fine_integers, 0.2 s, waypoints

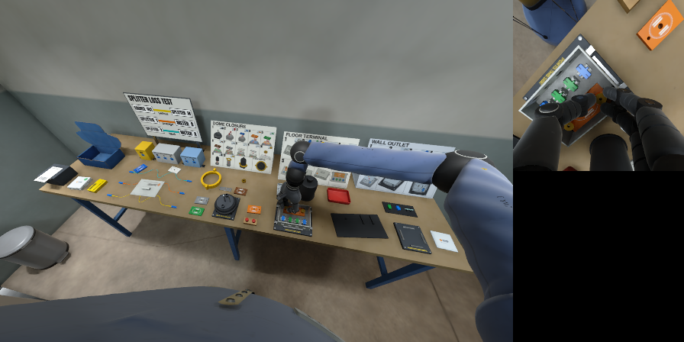R 622 19 64, -1 1 -100, 63 77 0, 8, tips 0 -15 176, 15 17 178, -15 14 177. Base. Camera 133 20 851, 64 22 -74, 32 -95 0
62183,1875,6446,-10551,-29454,-81,826,0,-1547,17635,1517,1661,17824,-1517,1398,17669,0,0,0

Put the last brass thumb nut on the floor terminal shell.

62061,2125,6235,-16473,-26663,-21,0,0,-1200,17518,1517,1525,17705,-1517,1397,17715,0,1,2
